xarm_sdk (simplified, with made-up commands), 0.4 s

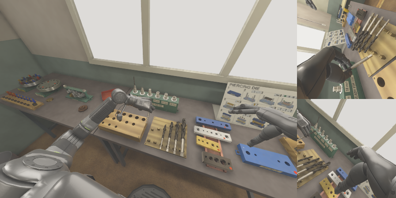R 386 -208 314, 24 29 -93, 81 46 36, 96, tips 15 -12 123, 21 106 124, 4 106 125, -13 107 122, -28 104 102. L 476 186 154, 54 -12 -83, -4 98 -17, 6, tips 16 -36 124, 24 -56 126, 6 -57 125, -10 -43 55, -22 -42 51. Base. Head 21 41. Camera 71 30 625, 70 28 -65, 36 -93 0
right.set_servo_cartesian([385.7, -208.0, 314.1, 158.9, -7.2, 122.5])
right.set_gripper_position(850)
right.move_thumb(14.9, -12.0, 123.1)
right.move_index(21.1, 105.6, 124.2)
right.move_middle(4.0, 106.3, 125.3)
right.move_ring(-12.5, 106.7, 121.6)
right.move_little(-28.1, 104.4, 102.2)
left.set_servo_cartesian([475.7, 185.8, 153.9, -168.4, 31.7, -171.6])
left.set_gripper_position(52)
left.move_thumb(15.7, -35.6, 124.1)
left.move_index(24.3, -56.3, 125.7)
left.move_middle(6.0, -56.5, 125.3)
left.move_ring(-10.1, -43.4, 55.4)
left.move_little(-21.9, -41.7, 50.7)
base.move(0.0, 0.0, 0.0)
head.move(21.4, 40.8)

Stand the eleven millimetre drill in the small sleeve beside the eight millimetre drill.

right.set_servo_cartesian([385.6, -208.1, 314.1, 158.9, -7.2, 122.5])
left.set_servo_cartesian([515.9, 231.7, 193.5, -170.0, 49.7, -169.0])
left.set_gripper_position(0)
left.move_thumb(17.3, -48.4, 120.1)
left.move_index(22.8, -49.7, 123.4)
left.move_middle(5.7, -50.7, 122.5)
left.move_ring(-10.2, -43.7, 55.2)
left.move_little(-21.6, -41.7, 50.8)
base.move(0.0, 0.1, 0.0)
head.move(21.5, 40.7)
